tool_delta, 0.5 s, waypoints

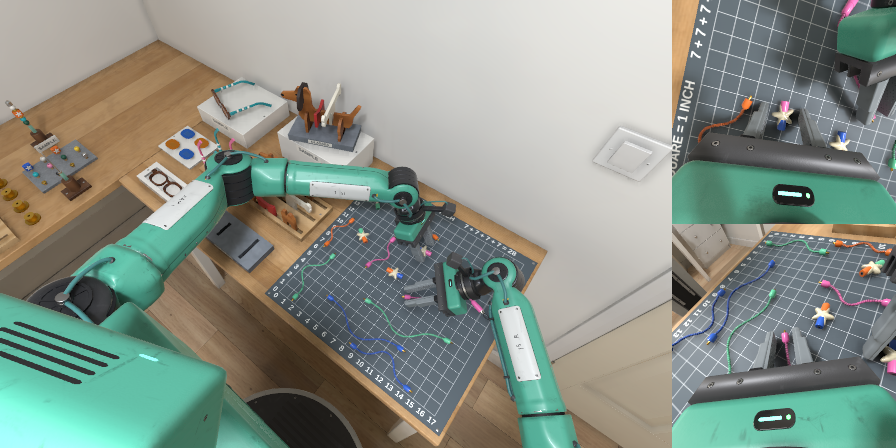R 152 818 337, -82 57 5, 6 0 100, 25. L 201 818 463, 36 90 -23, -55 0 -84, 45. Base. Camera 1637, -2 83 55, 100 3 0

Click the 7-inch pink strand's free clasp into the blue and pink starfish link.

R500500500500500500475 L500500500500500500455 B500500500
